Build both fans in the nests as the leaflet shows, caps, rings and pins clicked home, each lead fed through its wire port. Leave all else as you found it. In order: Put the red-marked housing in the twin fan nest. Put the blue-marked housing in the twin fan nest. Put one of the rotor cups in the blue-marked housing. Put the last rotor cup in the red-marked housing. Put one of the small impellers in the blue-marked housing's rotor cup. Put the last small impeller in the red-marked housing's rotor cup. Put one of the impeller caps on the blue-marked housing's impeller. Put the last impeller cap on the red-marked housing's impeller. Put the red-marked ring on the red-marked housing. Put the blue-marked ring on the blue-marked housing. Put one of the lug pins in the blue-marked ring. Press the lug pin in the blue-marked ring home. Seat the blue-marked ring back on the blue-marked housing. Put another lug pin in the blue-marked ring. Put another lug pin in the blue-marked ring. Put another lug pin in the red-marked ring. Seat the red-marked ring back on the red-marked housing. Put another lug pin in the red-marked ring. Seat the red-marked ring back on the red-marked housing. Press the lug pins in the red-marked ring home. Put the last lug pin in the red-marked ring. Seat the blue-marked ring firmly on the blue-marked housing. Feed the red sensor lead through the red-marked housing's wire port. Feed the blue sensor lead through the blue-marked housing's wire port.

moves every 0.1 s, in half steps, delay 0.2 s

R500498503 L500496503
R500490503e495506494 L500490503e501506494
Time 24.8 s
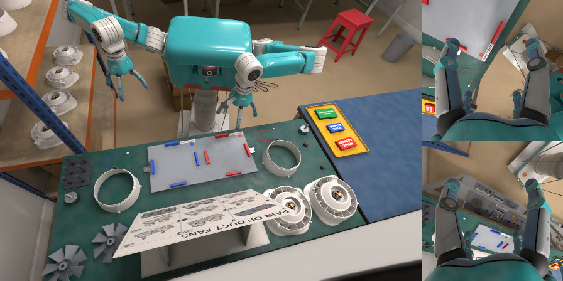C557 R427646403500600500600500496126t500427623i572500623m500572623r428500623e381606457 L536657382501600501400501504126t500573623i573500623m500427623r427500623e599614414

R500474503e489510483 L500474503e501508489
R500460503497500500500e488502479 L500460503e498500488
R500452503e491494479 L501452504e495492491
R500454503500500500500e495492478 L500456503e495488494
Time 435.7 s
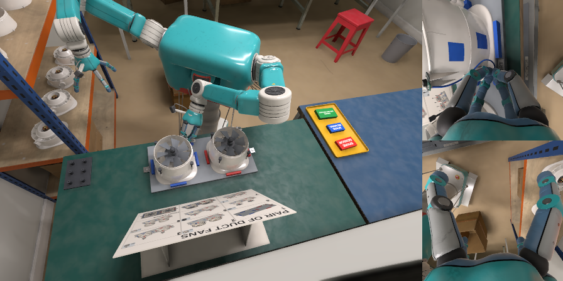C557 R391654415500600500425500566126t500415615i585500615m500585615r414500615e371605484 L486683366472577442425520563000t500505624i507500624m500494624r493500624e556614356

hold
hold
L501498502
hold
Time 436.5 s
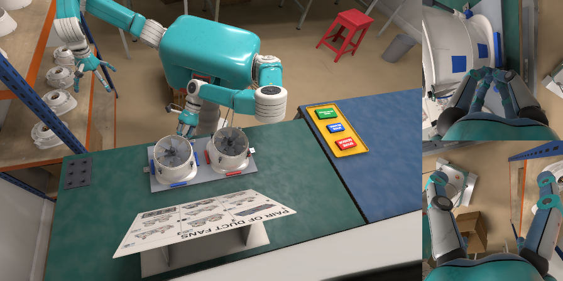C557 R391654415500600500425500566126t500415615i585500615m500585615r414500615e371605484 L484682366472577442425520563000t500505624i507500624m500494624r493500624e553615357

L531478547504500499500
L528462537510500497500
L522450524513500494500
L514452511515500493500e532464510
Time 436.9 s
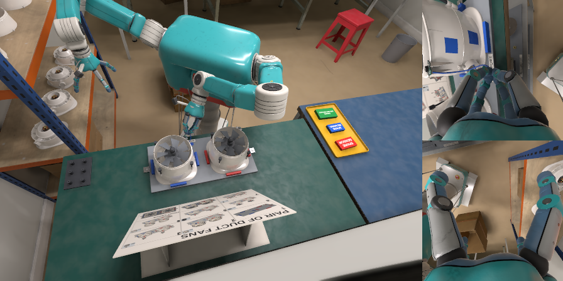C557 R391654415500600500425500566126t500415615i585500615m500585615r414500615e371605484 L490679375472578444425519564000t500505624i507500624m500494624r493500624e552612358

L508460504512500493500
L503476500507500496500
L502492499
Lt500491495i487500493m500512493r513500493
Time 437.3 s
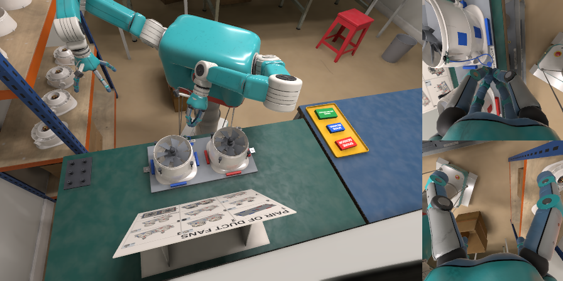C557 R391654415500600500425500566126t500415615i585500615m500585615r414500615e371605484 L493670377476584452426517565000t500505624i507500624m500494624r493500624e559605360

Lt500495497i493500496m500507496r507500496
hold
Li493500496r507500496
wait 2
L499508506493500504500
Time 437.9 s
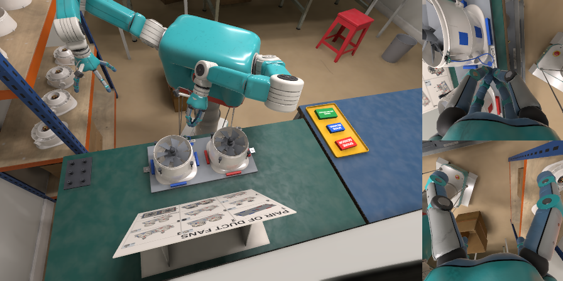C557 R391654415500600500425500566126t500415615i585500615m500585615r414500615e371605484 L493670377476584452426516565000t500506624i508500624m500494624r492500624e560605360

L499520508484500505500
L500534510484500505500
L499546508488500504500t500495497
L500548500493500504500
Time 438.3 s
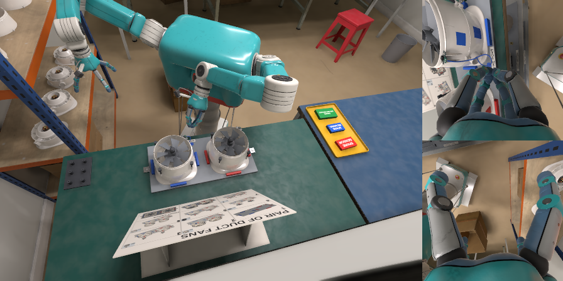C557 R391654415500600500425500566126t500415615i585500615m500585615r414500615e371605484 L492673378474580446426519564000t500506624i508500624m500494624r492500624e557606360

L501544489
L501526479498500501500i493500496
L500510469i493500497m500507496r507500497
L498500466
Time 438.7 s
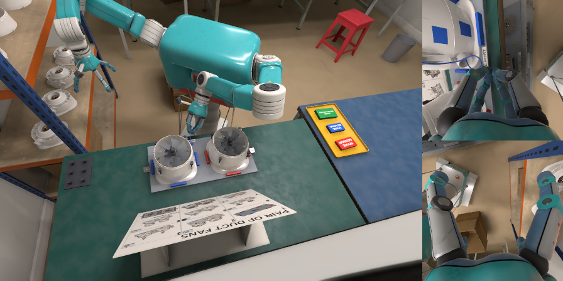C557 R391654415500600500425500566126t500415615i585500615m500585615r414500615e371605484 L492684376472577443425520563000t500506624i508500624m500494624r492500624e551613358

L496496467i494500497
L493492469t500492495i488500493m500512493r512500493
L486490473t500489493i484500490m500516490r516500490e505494503
L477490485t500489494i484500491
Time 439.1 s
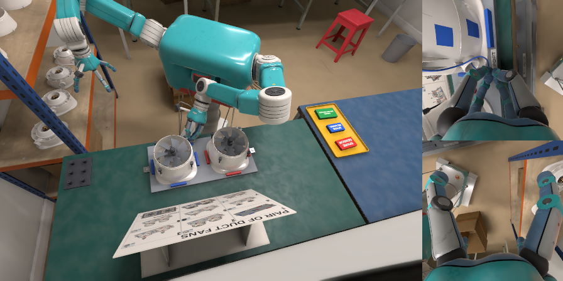C557 R391654415500600500425500566126t500415615i585500615m500585615r414500615e371605484 L491684369472577442425520563000t500506624i508500624m500494624r492500624e556615356

L469490494t500489494
L467492498m500516491r516500491
L472496497t500489494i484500491
L485496497
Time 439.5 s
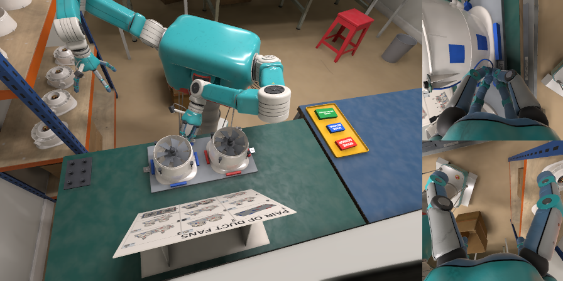C557 R391654415500600500425500566126t500415615i585500615m500585615r414500615e371605484 L486683366472577443425520563000t500505623i507500624m500494623r493500623e555614357

L496496498t500488494
hold
hold
hold
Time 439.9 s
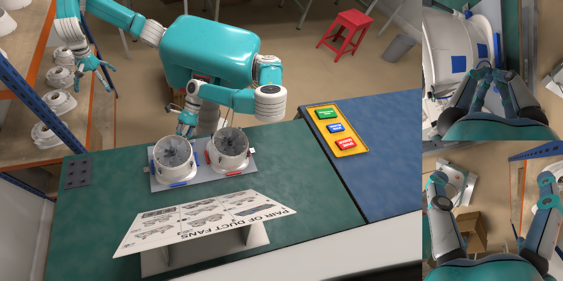C557 R391654415500600500425500566126t500415615i585500615m500585615r414500615e371605484 L483682365472577443425520563000t500505624i507500624m500495624r493500624e552614357

L510496515
L521494535
L528488547
L529478548504500499500
